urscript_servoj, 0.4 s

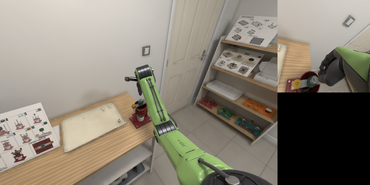R joints 46 17 88 -100 20, 647 -320 1133, 0 0 -100, 88 -48 0, 14, tips 15 33 124, 24 62 125, 6 61 126, -10 43 56. Torso joints 812. Base. Camera 127 -40 1581, 71 -36 -61, -46 -89 0
servoj([0.8046, 0.3016, 1.5320, -1.7419, 0.3462])
rq_move(218)
set_thumb([0.015, 0.033, 0.124])
set_index([0.024, 0.062, 0.125])
set_middle([0.006, 0.061, 0.126])
set_ring([-0.010, 0.043, 0.056])
set_torso([0.812])
set_base([0.000, 0.000, 0.0000])

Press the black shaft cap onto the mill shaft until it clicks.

servoj([0.7749, 0.3066, 1.5385, -1.7224, 0.3830])
rq_move(254)
set_thumb([0.016, 0.048, 0.119])
set_index([0.023, 0.055, 0.123])
set_middle([0.006, 0.053, 0.122])
set_ring([-0.010, 0.042, 0.056])
set_base([0.000, 0.000, 0.0005])
